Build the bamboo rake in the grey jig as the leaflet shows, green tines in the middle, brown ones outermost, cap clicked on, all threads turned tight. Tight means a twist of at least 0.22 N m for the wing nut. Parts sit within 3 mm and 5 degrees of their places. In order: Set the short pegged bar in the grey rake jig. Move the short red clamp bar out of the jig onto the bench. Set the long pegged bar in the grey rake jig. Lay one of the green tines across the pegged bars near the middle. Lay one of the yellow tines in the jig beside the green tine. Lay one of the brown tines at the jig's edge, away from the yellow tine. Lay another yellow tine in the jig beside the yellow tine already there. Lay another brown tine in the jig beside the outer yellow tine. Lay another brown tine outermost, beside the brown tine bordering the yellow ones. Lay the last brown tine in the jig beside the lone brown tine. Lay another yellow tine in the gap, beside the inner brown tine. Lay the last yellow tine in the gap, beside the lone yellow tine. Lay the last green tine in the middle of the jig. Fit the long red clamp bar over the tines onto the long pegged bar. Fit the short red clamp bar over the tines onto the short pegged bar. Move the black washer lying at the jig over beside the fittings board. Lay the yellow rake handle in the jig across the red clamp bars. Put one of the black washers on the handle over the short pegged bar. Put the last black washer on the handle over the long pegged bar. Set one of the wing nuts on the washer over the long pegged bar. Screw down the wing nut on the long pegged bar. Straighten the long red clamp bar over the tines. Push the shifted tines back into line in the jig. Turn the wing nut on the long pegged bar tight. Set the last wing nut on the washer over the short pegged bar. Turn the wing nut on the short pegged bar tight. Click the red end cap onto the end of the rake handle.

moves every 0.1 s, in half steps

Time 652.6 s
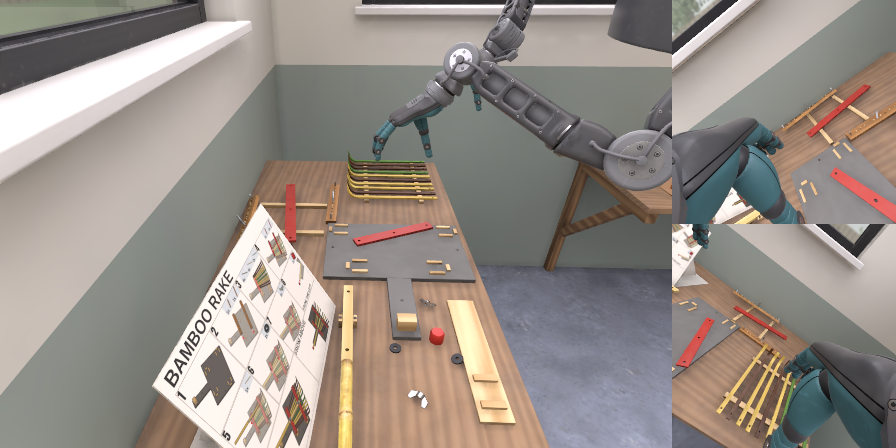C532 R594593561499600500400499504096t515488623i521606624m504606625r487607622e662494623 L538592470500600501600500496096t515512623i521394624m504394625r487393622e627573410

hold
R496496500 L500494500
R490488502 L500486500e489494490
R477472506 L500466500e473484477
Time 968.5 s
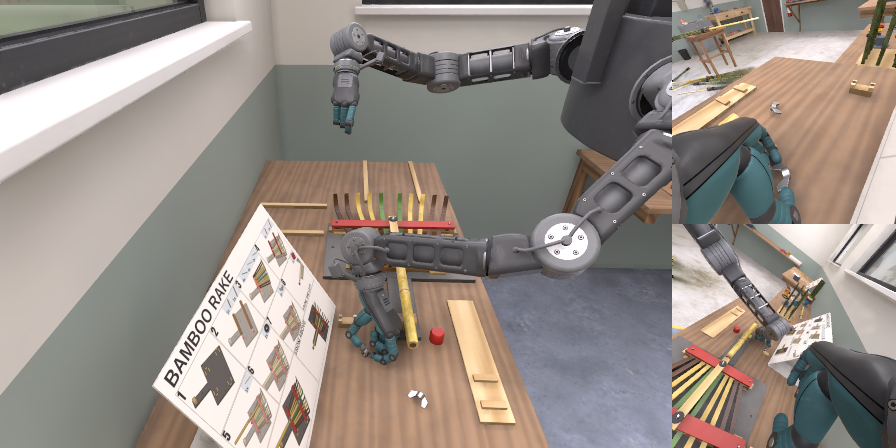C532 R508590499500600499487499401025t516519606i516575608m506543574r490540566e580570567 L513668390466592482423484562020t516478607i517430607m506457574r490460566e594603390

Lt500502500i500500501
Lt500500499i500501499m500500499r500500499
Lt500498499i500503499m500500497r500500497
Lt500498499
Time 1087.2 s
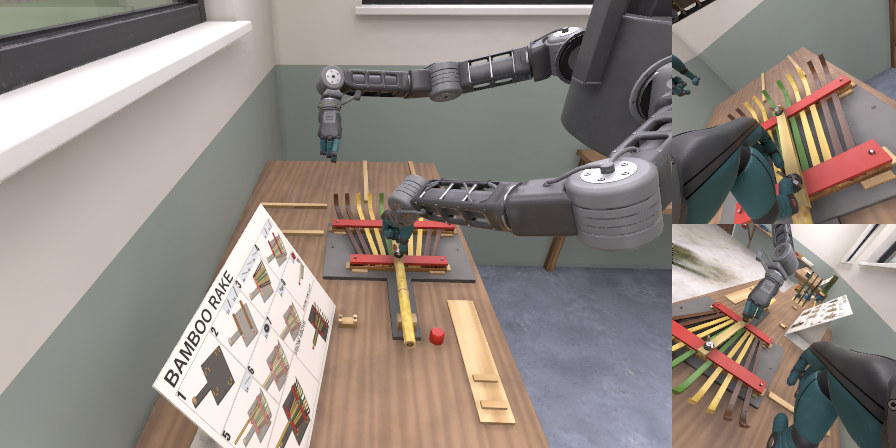C532 R498620525500600500496500400025t516519606i516575608m506543574r490540566e582576567 L537649456500600499516500401007t518469606i518437608m506456574r490460566e590569367

L501500498500436500500
L503500499500438500500e515498483
L504500502501440498500e525526481
L502502501502438501500e531554487
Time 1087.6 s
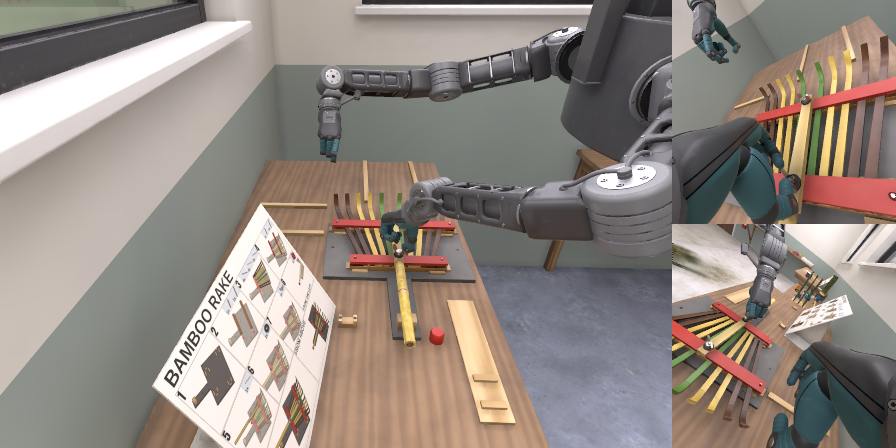C532 R498620525500600500496500400025t516519606i516575608m506543574r490540566e582576567 L538649456501600500556500417007t518469606i518437608m506456574r490460566e593568363

L500502500500430500500e539578493
L501500498499414502500e538588506
L499502497499402502500
L498506499499394502500
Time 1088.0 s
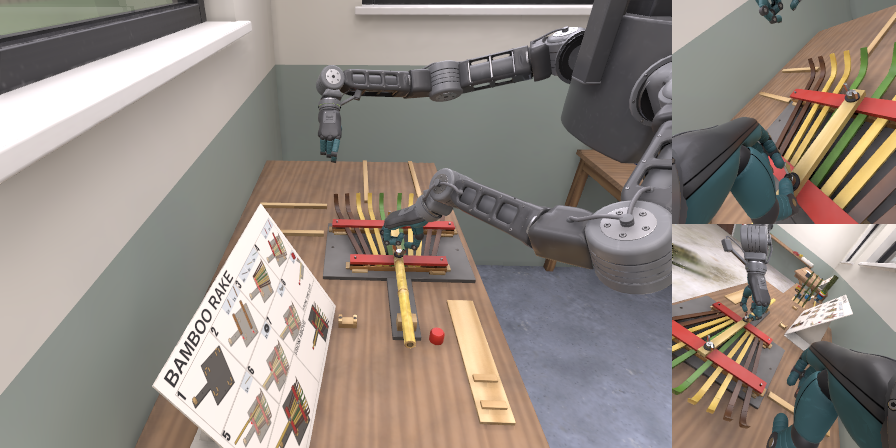C532 R498621525500600500496500400025t516519606i516575608m506543574r490540566e582576567 L538650455501600500594500465007t518469606i518437608m506456574r490460566e600584363

L498514499499398502500
L502520501499416502500
L502522501499442502500
L500518500498470499500e490516524
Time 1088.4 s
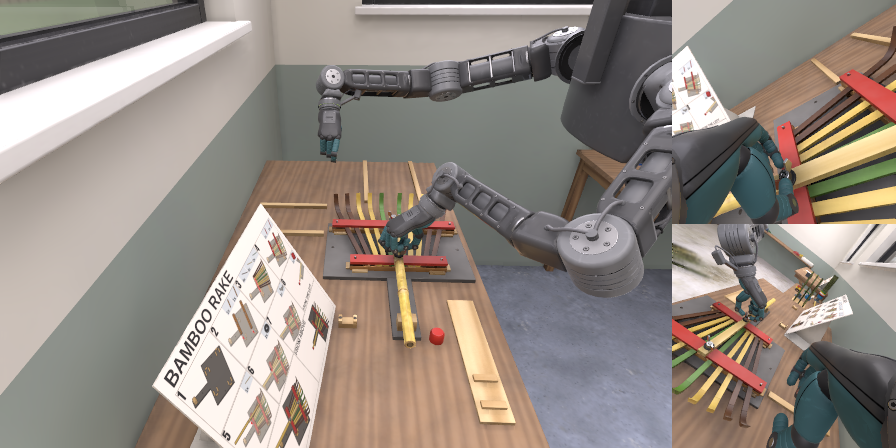C532 R498621525500600500496500400025t516519606i516575608m506543574r490540566e582576567 L538653456500600501599500517007t518469606i518437608m506456574r490460566e598595373

L498510499498498499500t500499500i500501500
L498506499498524499500t500496499i501503499m500500498r500500499
L500504500500548500500t500499500i500501500m499500500r500500501
L500502500500572500500t500497499i500503499m500500499r500500499
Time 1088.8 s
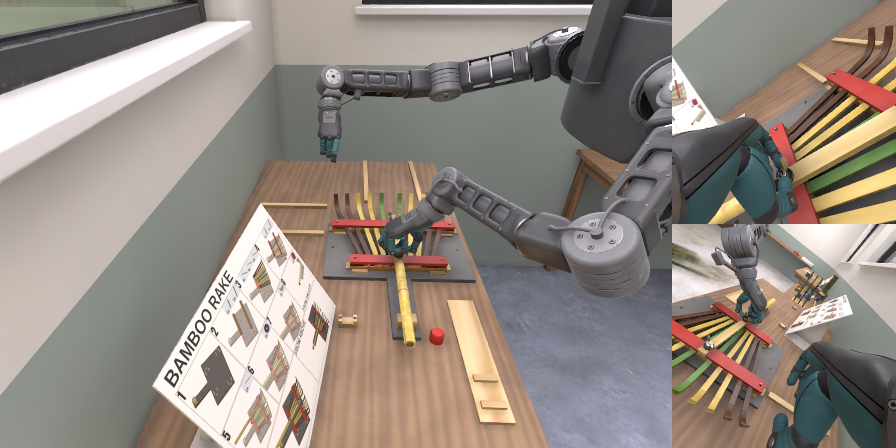C532 R498620525500600500496500400025t516519606i516575608m506543574r490540566e582576567 L538655456500600500600500495005t518467606i518439607m506456573r490460566e599593371

L498500499500588500500t499501501i499500501m500500501r500500501e511450452
L500500500500594500500
L499502502501590498500t499501500
L501502503503582499500e481442484
